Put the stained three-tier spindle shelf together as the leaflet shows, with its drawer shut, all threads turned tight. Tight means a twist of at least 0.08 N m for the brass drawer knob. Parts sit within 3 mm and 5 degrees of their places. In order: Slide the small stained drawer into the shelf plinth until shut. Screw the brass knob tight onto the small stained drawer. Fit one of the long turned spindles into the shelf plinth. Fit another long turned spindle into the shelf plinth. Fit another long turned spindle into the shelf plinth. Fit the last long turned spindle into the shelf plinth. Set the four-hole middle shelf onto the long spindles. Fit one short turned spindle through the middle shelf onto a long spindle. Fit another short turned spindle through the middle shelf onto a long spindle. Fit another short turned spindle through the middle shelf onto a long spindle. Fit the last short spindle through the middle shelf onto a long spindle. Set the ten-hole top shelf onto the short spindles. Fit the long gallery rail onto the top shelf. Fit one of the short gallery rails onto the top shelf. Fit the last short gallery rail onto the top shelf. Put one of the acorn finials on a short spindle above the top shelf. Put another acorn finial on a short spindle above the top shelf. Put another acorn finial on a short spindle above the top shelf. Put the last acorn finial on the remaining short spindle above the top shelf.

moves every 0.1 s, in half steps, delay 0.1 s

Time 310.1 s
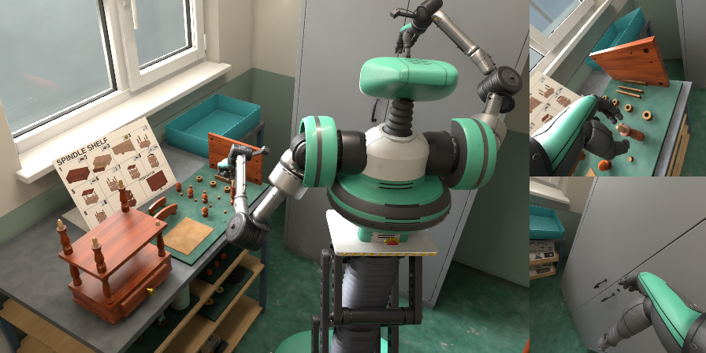C535 R628639643500600499496501600096t515488623i521606624m504606625r487607622l472604602e682633567 L479752596500600500544500410037t515479625i523428626m506427625r490460566l478461560e496718491

L500514500
hold
hold
hold
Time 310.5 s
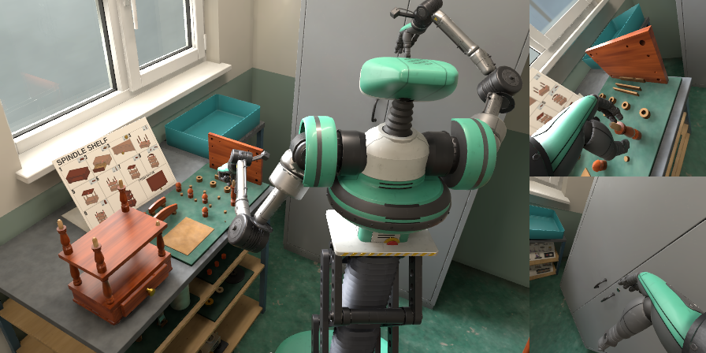C535 R628639643500600499496501600096t515488623i521606624m504606625r487607622l472604602e682633567 L479755596500600500544500410037t515479625i523428626m506427625r490460566l478461560e497719490

Lt500496500i499502500m499502500
Lt500491499i499504499m499504499
Lt501490498i500504499m499504499
Lt501490498i500504499m499504499
Lt501491498i500504499m499504499
